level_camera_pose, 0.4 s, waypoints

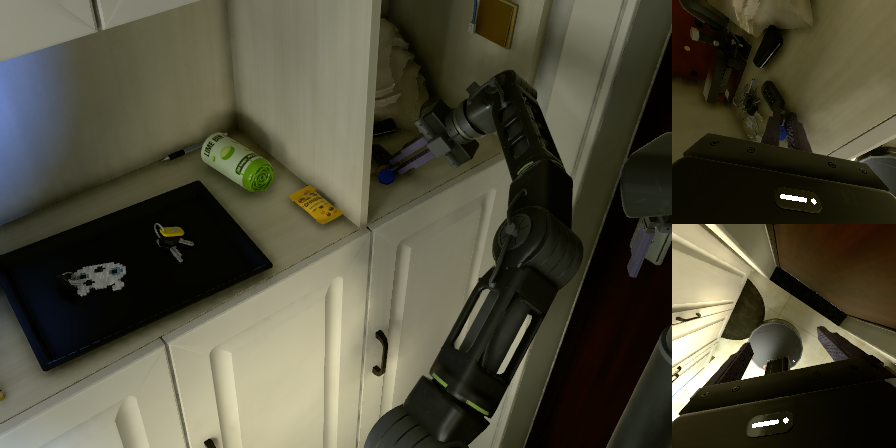R 553 837 827, 0 100 0, 99 0 -11, 110. L 139 843 1107, -61 74 28, 67 67 -31, 13. Camera 1985, 1 67 74, 100 -2 0
R638709457500600500599500489110 L535711527439574528567567469013

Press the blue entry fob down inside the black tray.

L535711527439574528568567469010
